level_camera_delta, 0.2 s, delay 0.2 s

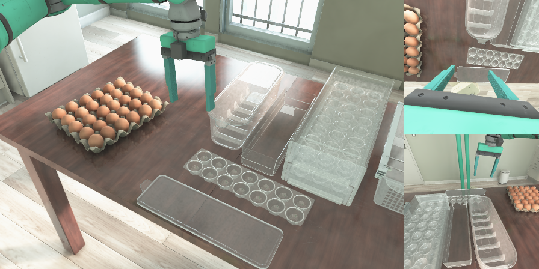R -26 501 720, 5 98 -17, 83 -14 -53, 103. Camera 726, 0 65 76, 100 0 0

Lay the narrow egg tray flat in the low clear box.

R523516482489468500483
